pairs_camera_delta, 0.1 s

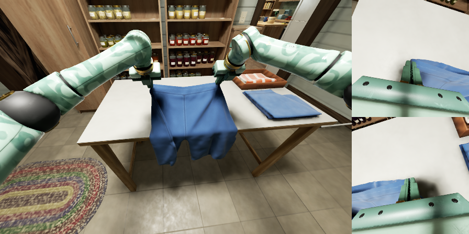R 206 -172 566, -6 25 97, 99 -7 8, 3. L -118 -147 539, -4 25 97, 99 -8 7, 3. Base. Head -6 43. Camera 436, 0 -73 -68

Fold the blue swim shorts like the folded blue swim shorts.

R: position x=+0 y=+0 z=+0 rotation rx=+0.0 ry=+0.1 rz=-0.1 grip=-2 | L: position x=+0 y=+0 z=+0 grip=-3 | base forward=+3 left=+0 turn_left=+0.0 | head pan=+0.0 tilt=-0.1
